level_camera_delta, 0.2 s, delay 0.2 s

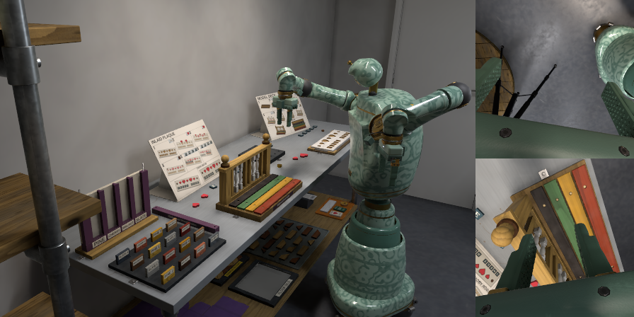R 218 526 1887, 1 100 0, 73 -1 -69, 43. L 520 564 1351, 0 100 -1, 2 1 100, 110. Base. Camera 839, 0 35 94, 100 0 0

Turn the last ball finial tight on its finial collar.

R506498496500500499500 L500500500 B500500500
